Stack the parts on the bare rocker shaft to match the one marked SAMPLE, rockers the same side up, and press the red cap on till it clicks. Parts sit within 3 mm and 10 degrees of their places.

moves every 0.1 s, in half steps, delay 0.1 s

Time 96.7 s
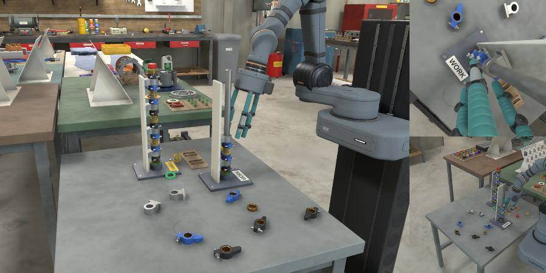C519 R527588515476596486417472451050e584478545

R556514458508526483500e489502470
R544532420508538483500e458506433
R527544390507546486500
R513546379504548489500
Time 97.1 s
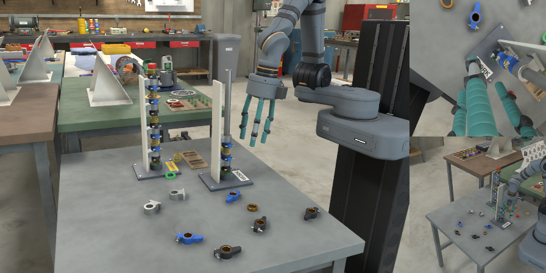C519 R538592503486599496406485470066e582479539

R507546375500548491500
R502548373498548490500
R501548371496548491500
R500546374497548493500
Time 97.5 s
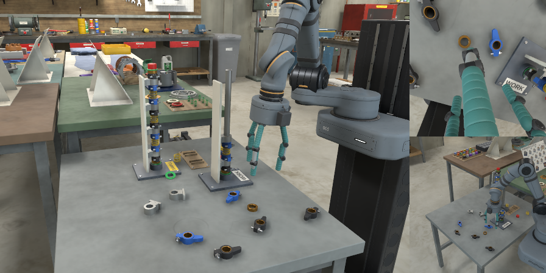C519 R540603475494600502400494507090e568485512

R501546376496546495500
R501544382494544496500
R502536403494536496500
R500526430495526498500
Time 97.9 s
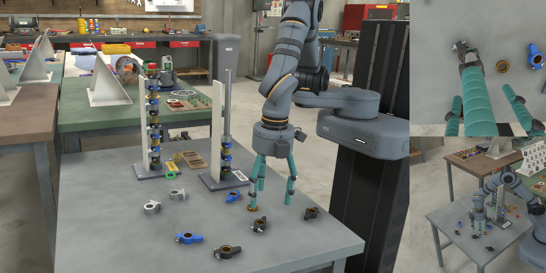C519 R541613449499600502408499540090e561497487

R499512463496516500500
R499502487
hold
hold
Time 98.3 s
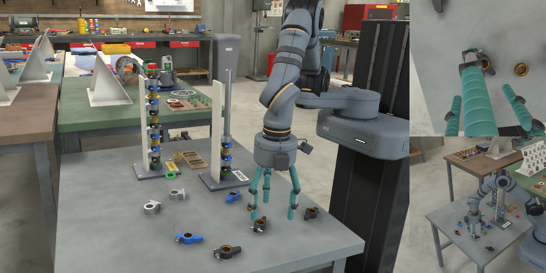C519 R541615442500600501413500549090e560501480

R498520501
R498540501
R498546501
R498538501
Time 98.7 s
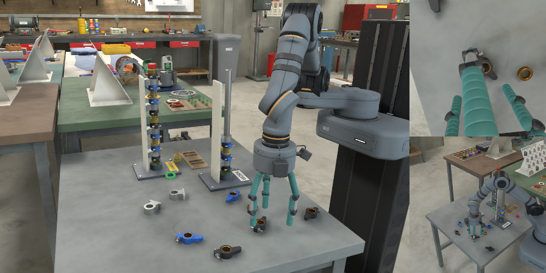C519 R541621442500600500412500548090e559503478

R500526500
R500516500498500501485
R500508500
R500502500500500500500
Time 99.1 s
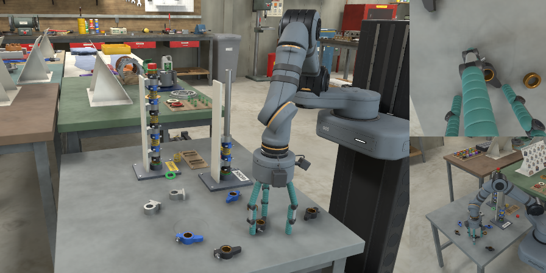C519 R541626442500600500413500549087e558507476

hold
hold
hold
R500494500500500500494
R499468503
